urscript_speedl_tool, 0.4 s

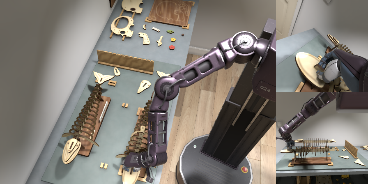R -24 1142 405, 0 100 1, -97 -1 26, 15, tips 13 28 103, 19 55 104, 5 55 104, -9 34 54, -18 33 48. Base. Camera 1289, 0 81 58, 100 0 0

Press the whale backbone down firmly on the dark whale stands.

speedl(in_tool([0.000, 0.000, 0.000, 0.00, 0.00, 0.00]), a=5)
rq_move(219)
set_thumb([-0.004, -0.020, 0.008])
set_index([0.001, 0.004, 0.003])
set_middle([0.001, 0.005, 0.003])
set_ring([0.000, 0.000, -0.003])
set_little([0.000, 0.001, -0.003])
set_base([0.000, 0.000, 0.000])
